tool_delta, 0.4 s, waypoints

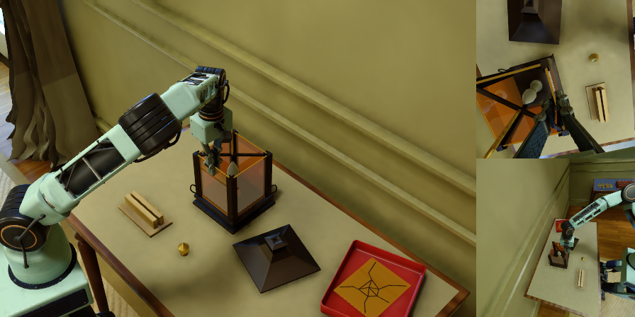R -85 1091 1192, -1 100 1, -72 0 -69, 3. Base. Camera 1285, -1 66 75, 100 2 0

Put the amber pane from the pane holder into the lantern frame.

R500500501500500500497 B500500500
